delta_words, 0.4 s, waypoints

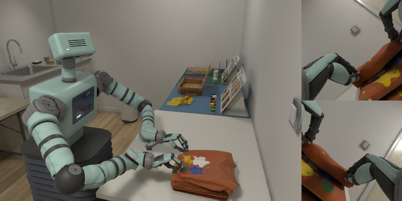R 104 589 767, 76 65 -7, 63 -76 -18, 1, tips 14 30 105, 18 43 106, 3 43 107. L 145 590 907, 69 65 -33, -63 76 18, 0, tips 14 -29 105, 18 -42 106, 3 -40 106. Base. Camera 690, -1 35 94, 100 3 0

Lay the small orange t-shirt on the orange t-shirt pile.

R left 16 down 10 away 5 tipright 1 close 1t502532484i498478488m502489493 L left 17 down 9 away 5 tipnear 1 tipright 1t503468484i497521489m502512492 B500500500
